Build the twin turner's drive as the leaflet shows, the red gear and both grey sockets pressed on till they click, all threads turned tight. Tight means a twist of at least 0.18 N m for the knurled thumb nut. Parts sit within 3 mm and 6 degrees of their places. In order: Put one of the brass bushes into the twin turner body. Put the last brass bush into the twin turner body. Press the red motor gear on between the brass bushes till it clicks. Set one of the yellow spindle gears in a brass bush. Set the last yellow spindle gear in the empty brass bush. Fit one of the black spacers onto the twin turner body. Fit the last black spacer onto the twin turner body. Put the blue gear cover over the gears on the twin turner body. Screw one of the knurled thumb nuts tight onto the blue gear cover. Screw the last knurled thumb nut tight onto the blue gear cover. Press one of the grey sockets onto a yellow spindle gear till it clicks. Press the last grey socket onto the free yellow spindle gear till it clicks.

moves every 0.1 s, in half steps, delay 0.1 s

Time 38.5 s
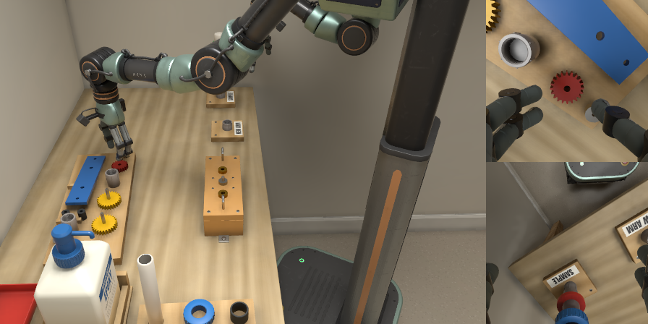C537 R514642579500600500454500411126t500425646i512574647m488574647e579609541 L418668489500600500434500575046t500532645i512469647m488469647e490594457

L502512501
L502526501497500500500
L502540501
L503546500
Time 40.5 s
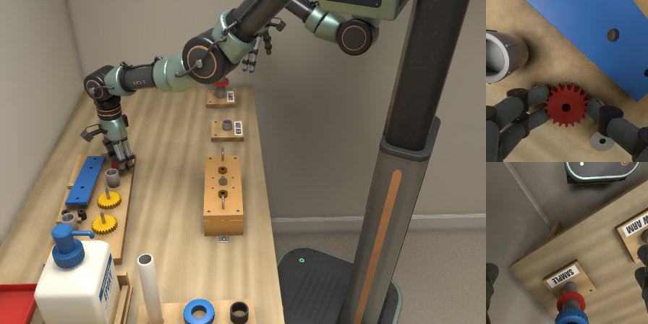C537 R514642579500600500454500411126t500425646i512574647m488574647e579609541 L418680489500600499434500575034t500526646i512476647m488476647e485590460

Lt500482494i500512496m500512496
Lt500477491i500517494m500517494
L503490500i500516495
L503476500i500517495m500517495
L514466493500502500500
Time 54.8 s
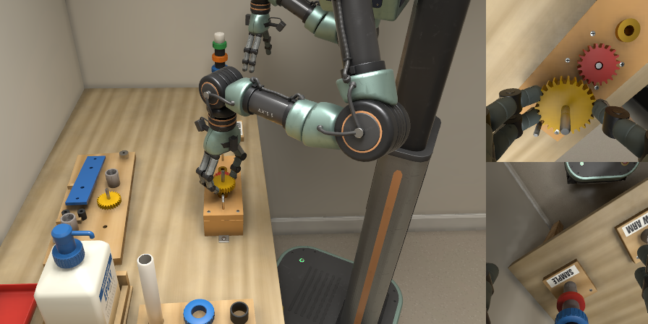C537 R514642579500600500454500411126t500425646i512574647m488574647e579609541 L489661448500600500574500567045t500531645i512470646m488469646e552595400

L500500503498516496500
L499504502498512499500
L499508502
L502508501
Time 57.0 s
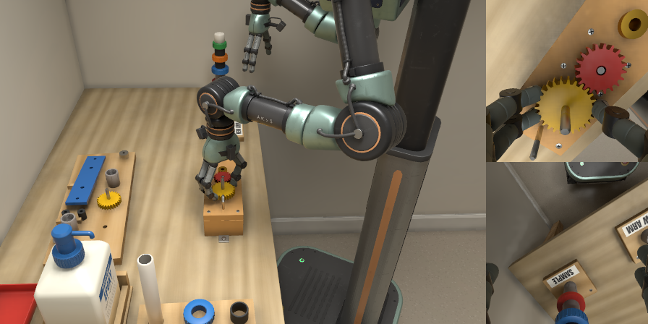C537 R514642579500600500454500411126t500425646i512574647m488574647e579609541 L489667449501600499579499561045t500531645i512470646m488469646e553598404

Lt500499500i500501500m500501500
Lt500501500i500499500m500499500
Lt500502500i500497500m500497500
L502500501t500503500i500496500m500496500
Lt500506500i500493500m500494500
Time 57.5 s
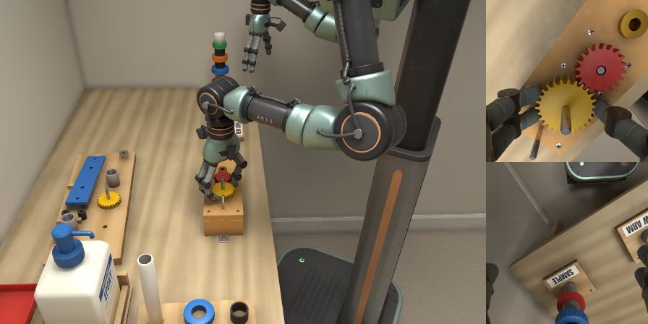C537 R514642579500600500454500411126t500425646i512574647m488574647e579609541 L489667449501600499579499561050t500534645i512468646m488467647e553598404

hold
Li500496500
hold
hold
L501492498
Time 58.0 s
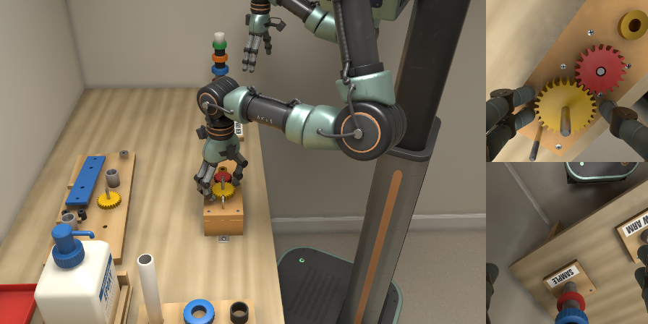C537 R514642579500600500454500411126t500425646i512574647m488574647e579609541 L489667449501600499579499561060t500539645i512462646m488462646e553598404

L503478500
L489466501500498500500
L462462501500492500500
L428472503500486500500
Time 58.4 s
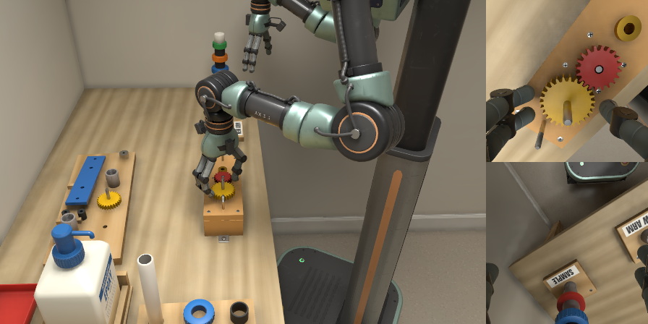C537 R514642579500600500454500411126t500425646i512574647m488574647e579609541 L488662449501600500578499562060t500539645i512462646m488462646e551597402

L404488506500478500500
L390502507500474500500
L384510508500472500500
L386512506500472503500
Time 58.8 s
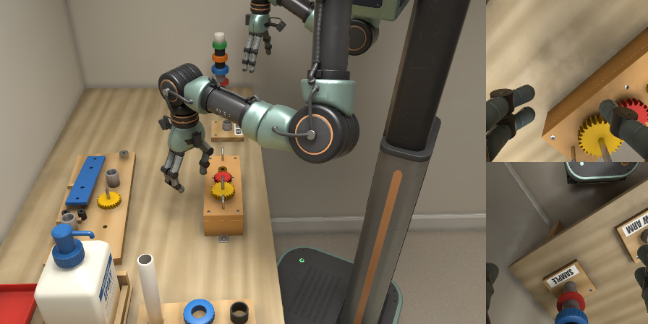C537 R514642579500600500454500411126t500425646i512574647m488574647e579609541 L465661451502600500566499575061t500539645i512462646m488462646e530601406

L386514506500472503500
L391516506500472503500
L390516507500472503500
L387516507500472503500
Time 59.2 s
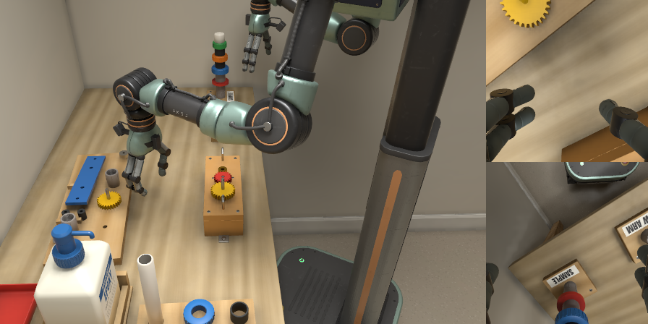C537 R514642579500600500454500411126t500425646i512574647m488574647e579609541 L444664452501600500552499586061t500539645i512462646m488462646e516603414

L391514509499474502500
L406512508499476502500
L432510504499482502500
L456506501500488503500
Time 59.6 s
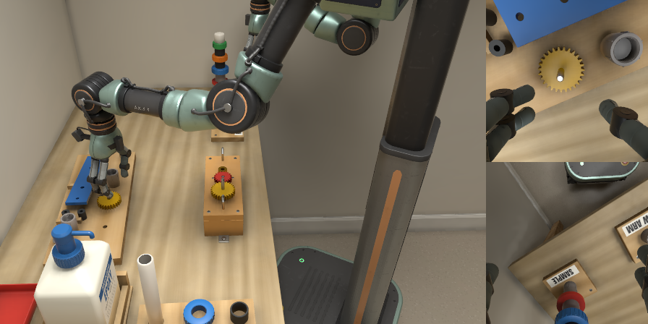C537 R514643579500600500454500411126t500425646i512574647m488574647e579609541 L423668454501600500536499593061t500539645i512462646m488462646e499600427

L482500500
hold
hold
hold
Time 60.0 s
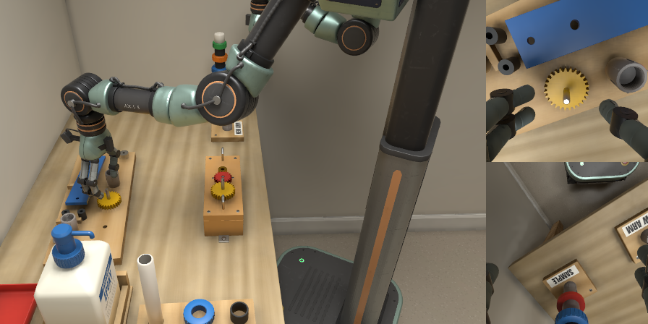C537 R514642579500600500454500411126t500425646i512574647m488574647e579609541 L419668454500600500532500595061t500539645i512462646m488462646e494598430

hold
L503512500
L503526500
L503540500499500502500
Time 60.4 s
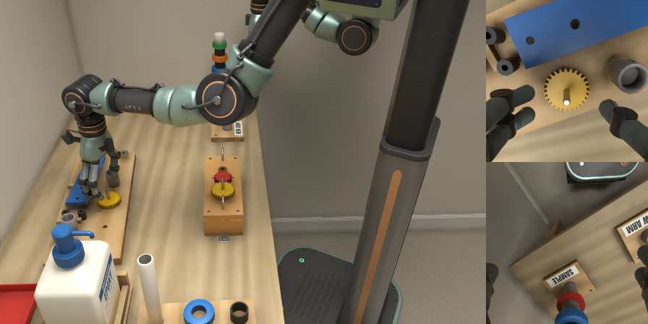C537 R514642579500600500454500411126t500425646i512574647m488574647e579609541 L419670454500600500532500595061t500539645i512462646m488462646e494598430

L503542500
L504540501
L503528500
L503514500
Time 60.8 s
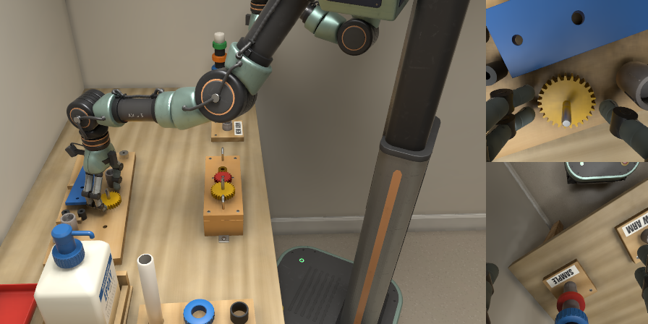C537 R514642579500600500454500411126t500425646i512574647m488574647e579609541 L419679454500600500532500595061t500539645i512462646m488462646e493598433

hold
hold
Lt500496500i500504500m500504500
Lt500495500i500505500m500505500
hold
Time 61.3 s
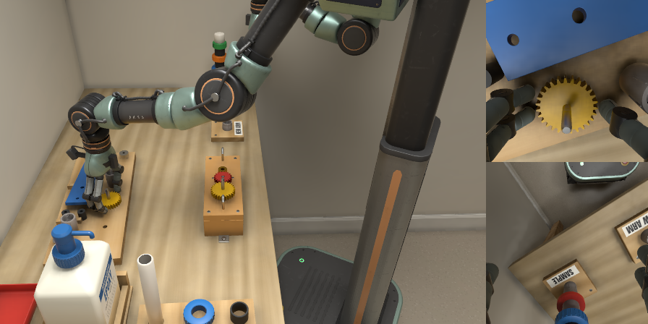C537 R514642579500600500454500411126t500425646i512574647m488574647e579609541 L419680454500600500532500595056t500537645i512464646m488464646e493598434

Lt500495500i500505500m500505500
Lt500495500i500505500m500505500
Li500505500m500505500
Lt500501500i500499500m500505500
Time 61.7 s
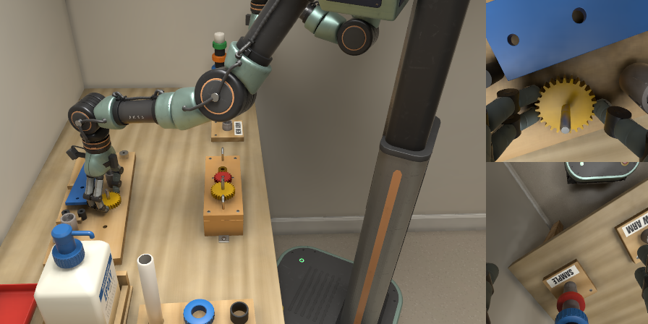C537 R514642579500600500454500411126t500425646i512574647m488574647e579609541 L419680454500600500532501595048t500533645i512468647m488468647e493598434

Lt500497500i500502500m500502500
Lt500490498i500507499m500506499
Lt500483496i500512498m500510498
L501494498t500482495i500513497m500512497
L500478500i500514497m500514497
L504460501
L530450511500504500500
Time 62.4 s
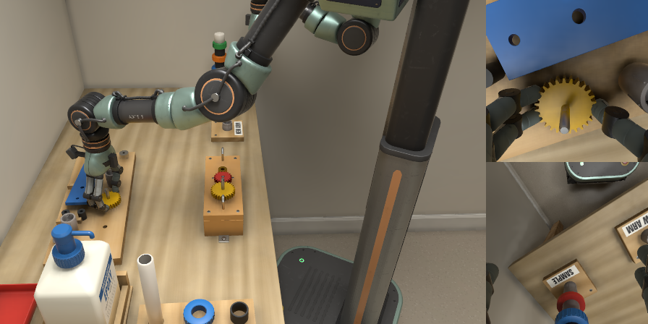C537 R514642579500600500454500411126t500425646i512574647m488574647e579609541 L419677454500600500532500595045t500531645i512469647m488469646e494598433

L558448522500508500500
L584448534500510500500
L596450539500512500500
L603454543501512498500
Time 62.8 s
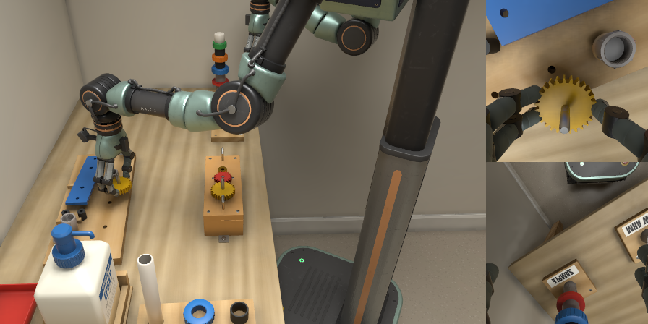C537 R514642579500600500454500411126t500425646i512574647m488574647e579609541 L429668458499600500537501593045t500531645i512469647m488469646e503602428

L602458544501512498500
L593462539501512498500
L577468530498510499500
L546480517
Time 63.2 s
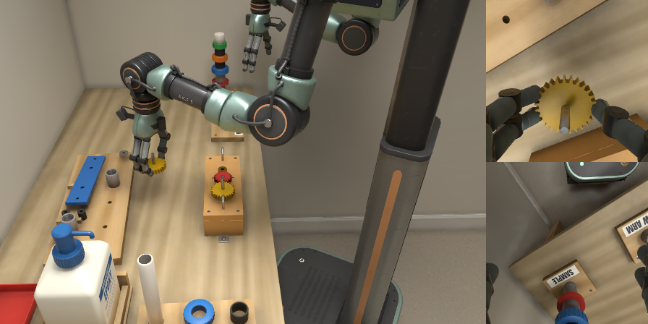C537 R514642579500600500454500411126t500425646i512574647m488574647e579609541 L449660466499600500545500590045t500531645i512469647m488469646e519607428

hold
hold
hold
hold
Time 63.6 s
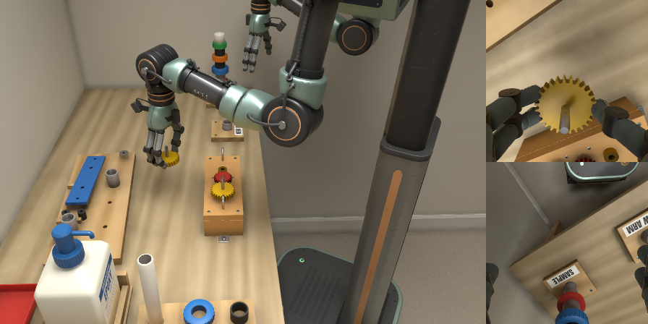C537 R514642579500600500454500411126t500425646i512574647m488574647e579609541 L455658468500600499546501589045t500531645i512469647m488469646e524608430

B500500499
B496503493
B489509480
B481517464
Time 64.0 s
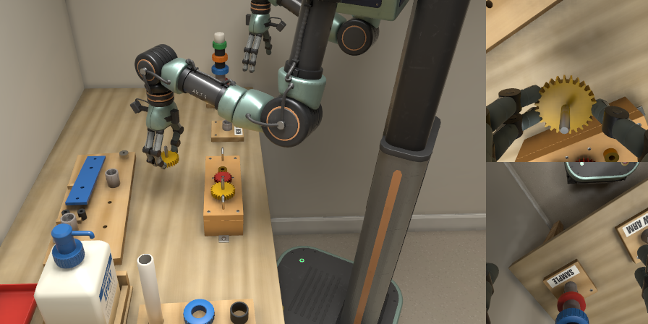C537 R514643579500600500453500412126t500425646i512574647m488574647e580609541 L455658468500600499547501588045t500531645i512469647m488469646e524608429

B474523450
B468528440
B464532431
B461536424
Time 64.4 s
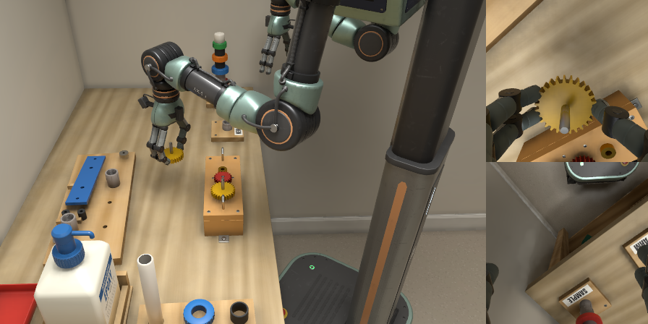C537 R531642574500600500442500418126t500425646i512574647m488574647e591609528 L458658472500600499558501582045t500531645i512469647m488469646e522608424

B461537422
B462536424
B464534428
B467531433
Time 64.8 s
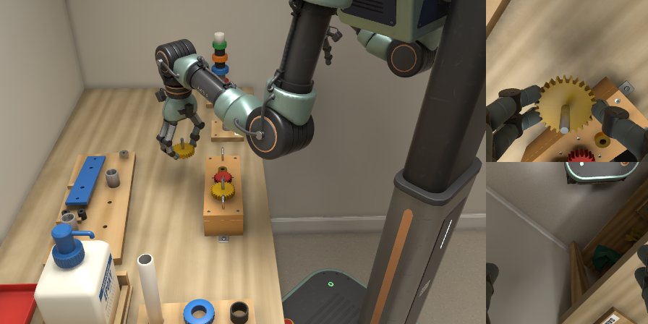C537 R561642559500600500424500434126t500425646i512574647m488574647e609609497 L465658477500600499576501565045t500531645i512469647m488469646e514608416

B472525444
B478519457
B485512472
B494506487
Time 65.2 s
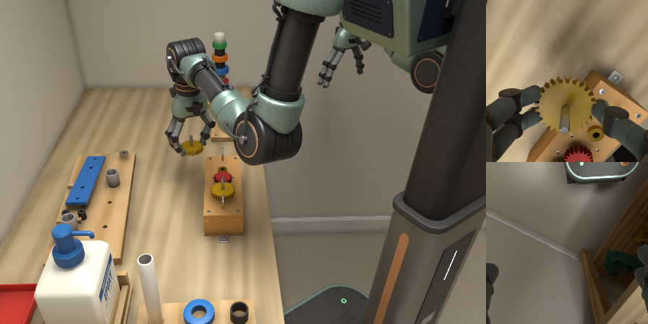C537 R576642547500600500416500446126t500425646i512574647m488574647e614609483 L469658480500600500584500554045t500531645i512469647m488469646e511608413

hold
hold
hold
hold
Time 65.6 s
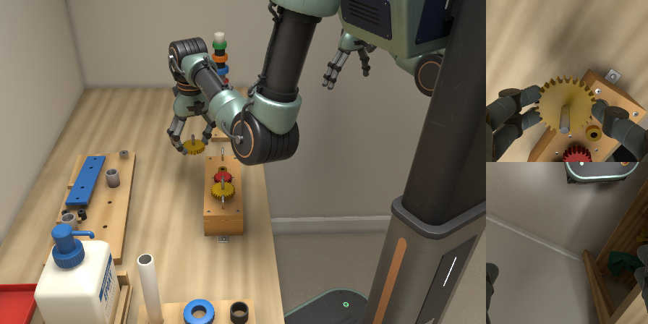C537 R577643547500600500415500447126t500425646i512574647m488574647e615609480 L470658482500600499585501552045t500531645i512469647m488469646e510608413

hold
hold
hold
hold
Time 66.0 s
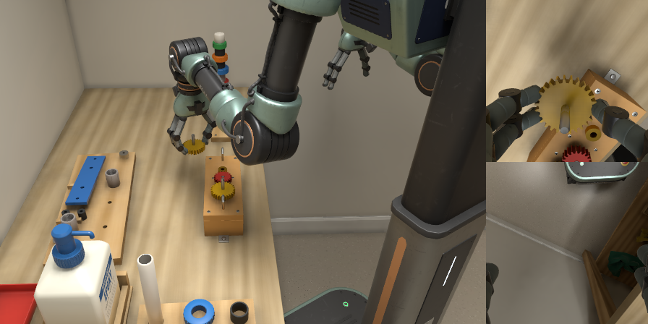C537 R578642546500600500415500447126t500425646i512574647m488574647e615609480 L470658481500600500585501552045t500531645i512469647m488469646e510608413

hold
hold
L516488490500502500500
L533480484500504500500
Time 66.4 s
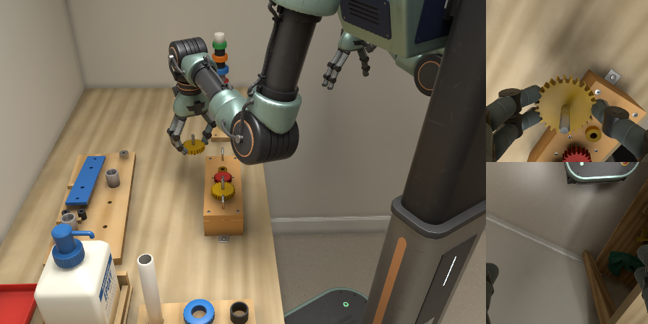C537 R578643546500600500415500447126t500425646i512574647m488574647e615609480 L470658481500600499585501552045t500531645i512469647m488469646e510608413

L555482474500506500500
L567492466502508501500
L571508464502508501500
L560520471500508500500
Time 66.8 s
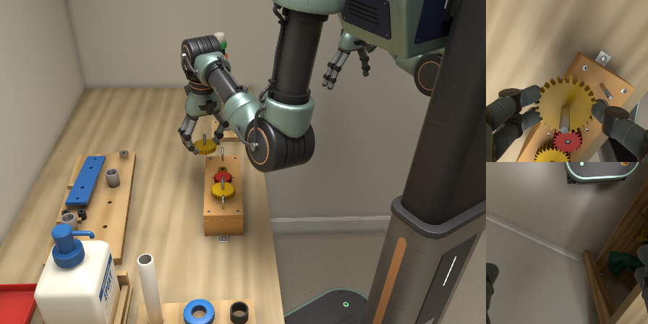C537 R578642546500600500415500447126t500425646i512574647m488574647e615609480 L481655475499600500588501548045t500531645i512469647m488469646e522609406

L541528480
L521528492
L507518495
hold
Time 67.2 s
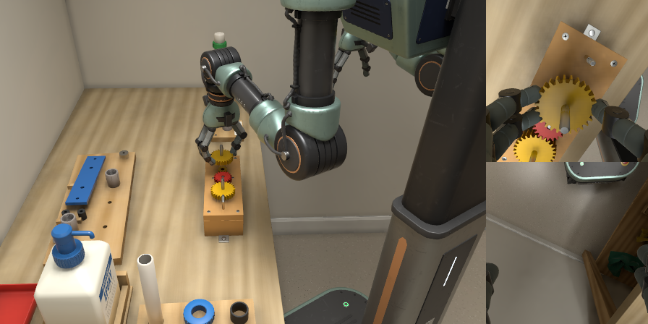C537 R578642546500600500415500447126t500425646i512574647m488574647e615609480 L488660472499600500589501546045t500531645i512469647m488469646e529608404

hold
hold
L501498498500502500500t500481495i500515496m500515496
L503498500502508501500t500480494i500517496m500517496
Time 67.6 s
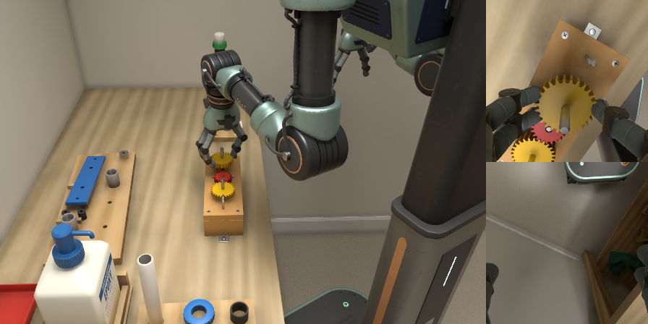C537 R578642546500600500415500447126t500425646i512574647m488574647e615609480 L488661472500600500589500545045t500531645i512469646m488469646e529608404

L504500501502514501500t500479494
L504502498
L501506498
L501506498
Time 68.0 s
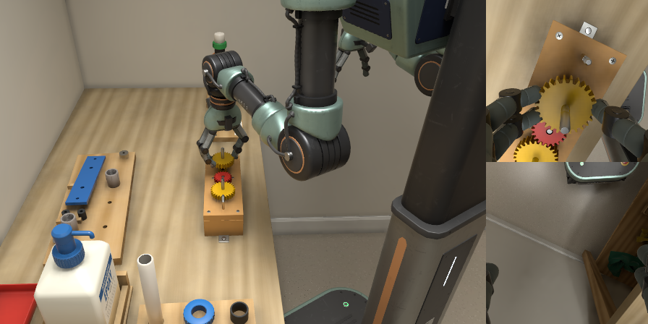C537 R578642546500600500415500447126t500425646i512574647m488574647e615609480 L489662472499600500592501540045t500531645i512469646m488469646e530608404

L501504498
L501504498
L501508498
L501508498
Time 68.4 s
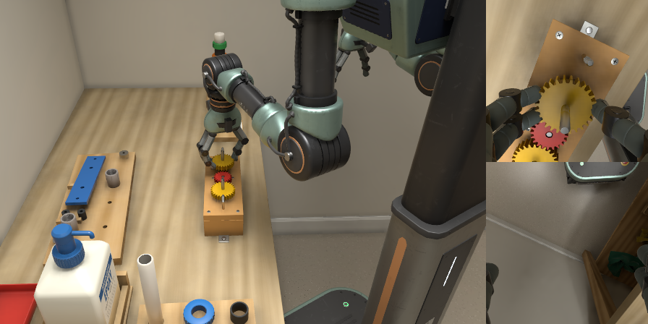C537 R578642546500600500415500447126t500425646i512574647m488574647e615609480 L489664472499600500592501540045t500531645i512469646m488469646e530608404

L501508498
L501508498
L501508498
L503508500
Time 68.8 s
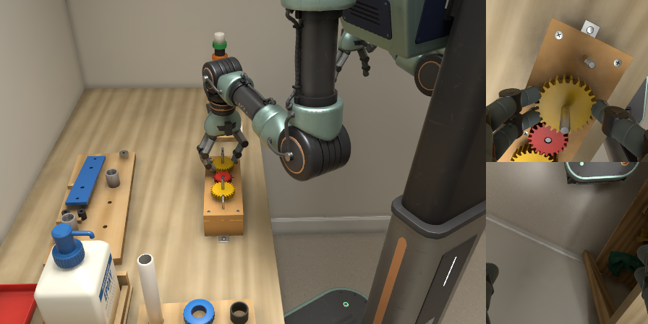C537 R578642546500600500415500447126t500425646i512574647m488574647e615609480 L489666472499600500592501540045t500531645i512469646m488469646e530608404

L502508501
hold
hold
hold
Lt500489497i500509498m500509498
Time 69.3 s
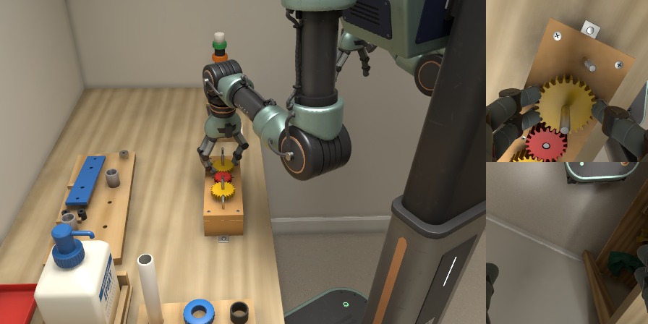C537 R578642546500600500415500447126t500425646i512574647m488574647e615609480 L489667472499600500592501540047t500532645i512469647m488468646e531608404

Lt500499500i500501500m500501500
Lt500502500i500498500m500498500
Lt500502500i500497500m500497500
Lt500503500i500496500m500496500
Lt500504500i500495500m500495500
Lt500504500i500497500m500497500
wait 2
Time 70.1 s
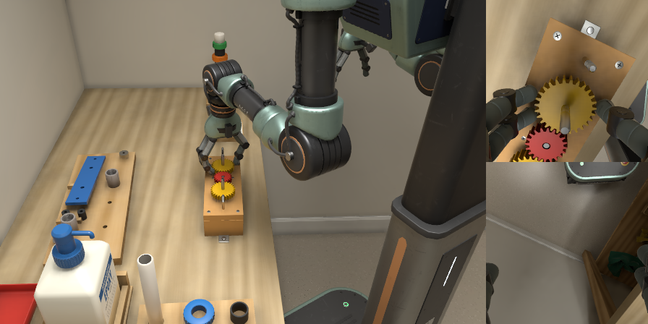C537 R578642546500600500415500447126t500425646i512574647m488574647e615609480 L489667472499600500592501540056t500537645i512464647m488464646e531608404

hold
L501490498
L501476498
L497456492
L486438482
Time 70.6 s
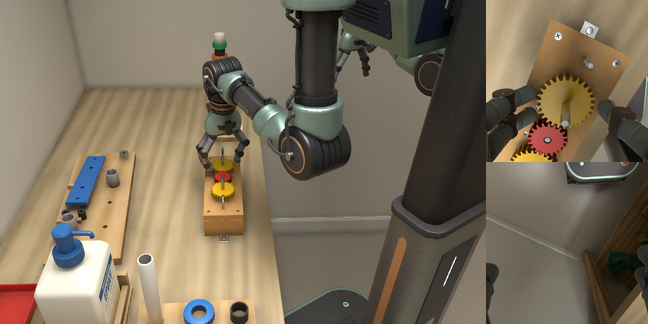C537 R578642546500600500415500447126t500425646i512574647m488574647e615609480 L489664472499600501592501540057t500538645i512464647m488464646e531608404

L468438464498498499500
L444454443497496497500
L426478424494494498500
L420498419493492496500
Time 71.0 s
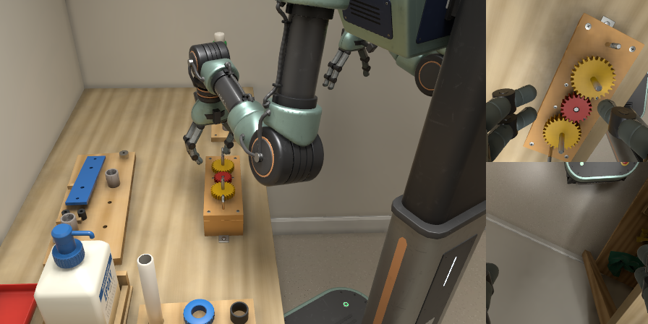C537 R578643546500600500415500447126t500425646i512574647m488574647e615609480 L480653464500600499591501541057t500538645i512464647m488464646e517606395

L421512417494492495500
L422520419494492495500
L424522420494492498500
L422524419494492498500
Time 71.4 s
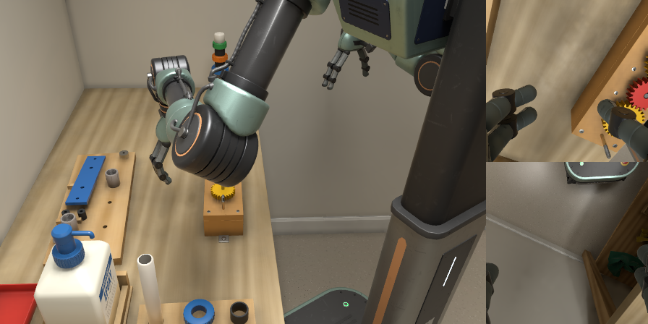C537 R577642546500600500415500447126t500425646i512574647m488574647e615609480 L461657445503600494588500547057t500538645i512464647m488464646e486585375

L425524421494492498500
L424524423494494498500
L424524423494494498500
L425522421494492495500
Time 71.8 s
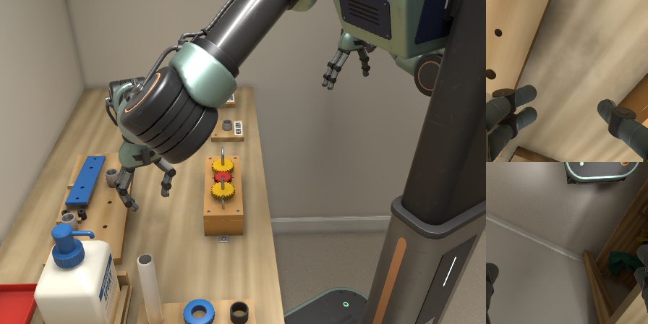C537 R577642546500600500415500447126t500425646i512574647m488574647e615609480 L447662432506599490586500551057t500538645i512464647m488464646e476574371

L430522425495492496500
L439518436496494499500
L457512455496496499500
L480504477
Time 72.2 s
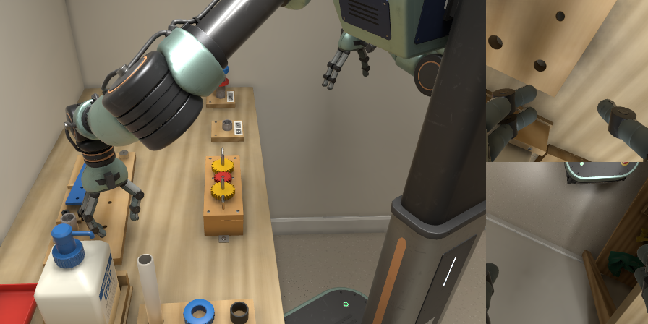C537 R577642546500600500415500447126t500425646i512574647m488574647e615609480 L432667417509599487583500556057t500538645i512464647m488464646e472569372

hold
hold
hold
hold
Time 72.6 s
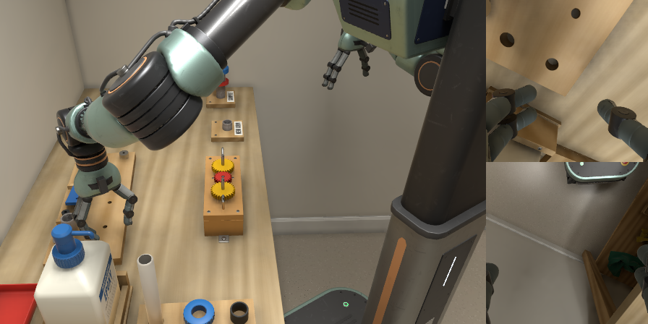C537 R578642546500600500415500447126t500425646i512574647m488574647e615609480 L431667416509599487583500556057t500538645i512464647m488464646e472569373

L504498498
L506498500
hold
hold
hold
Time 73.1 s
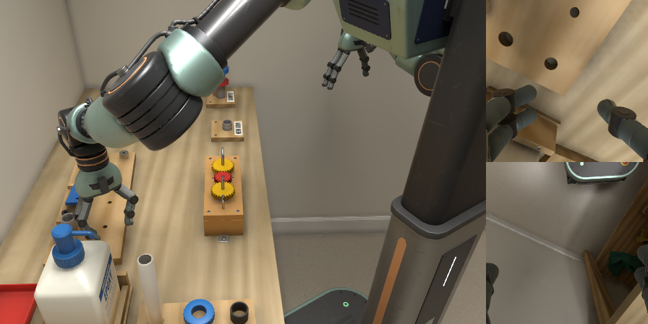C537 R578642546500600500415500447126t500425646i512574647m488574647e615609480 L432667416509599487583500556057t500538645i512464647m488464646e472569372

B504501495
B517502481
B532504463
B543504451
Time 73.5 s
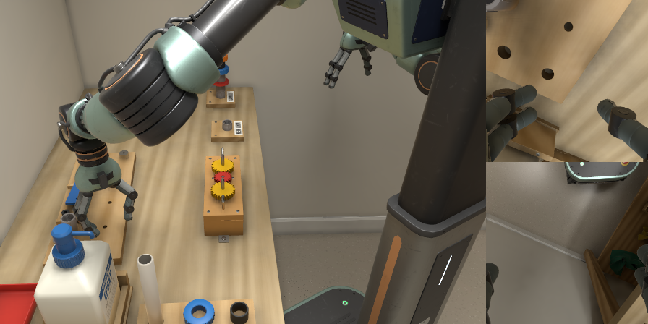C537 R580642549500600501412500452126t500425646i512574647m488574647e613609483 L428667427508599487586500552057t500538645i512464647m488464646e465569382

B543505451
B532503464
B514502484
hold
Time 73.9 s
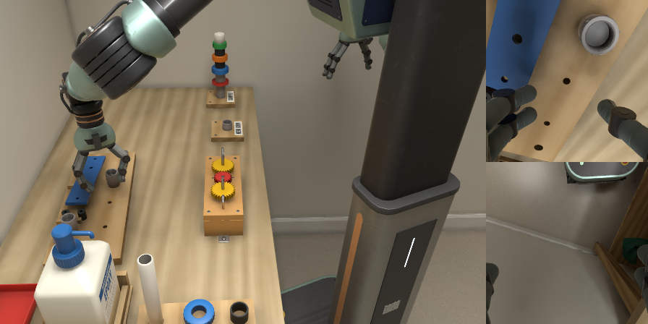C537 R582644564501600499408500461126t500425646i512574647m488574647e610609490 L418668458508598484590500543057t500538645i512464647m488464646e453569404

hold
hold
hold
hold
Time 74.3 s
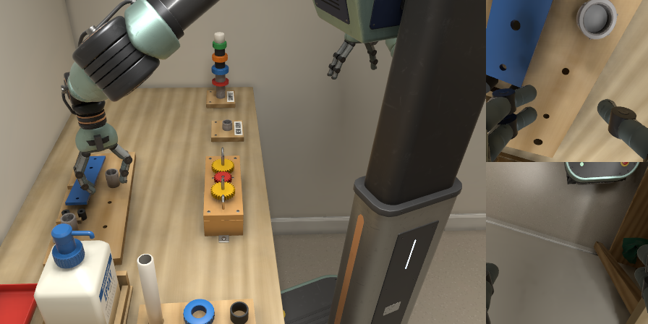C537 R584642559500600500408500461126t500425646i512574647m488574647e610609490 L420667453507599486590500543057t500538645i512464647m488464646e453569405

hold
hold
hold
hold
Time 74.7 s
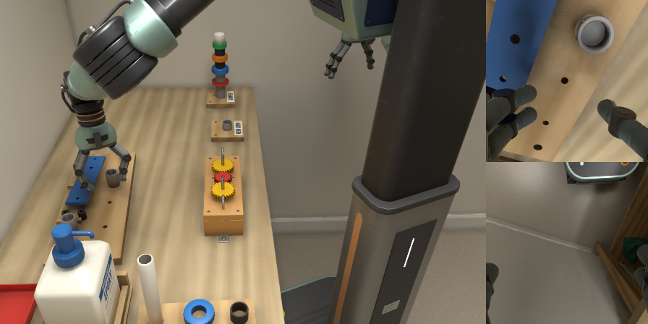C537 R583643561500600500408500461126t500425646i512574647m488574647e610609490 L420667455507599485590500543057t500538645i512464647m488464646e453569405

L500498494t500499500i500501500m500501500
L484498488498498499500t500491500i500509500m500509500
L466500478t500488500i500512500m500512500
L448500462496496499500t500488500i500512500m500512500
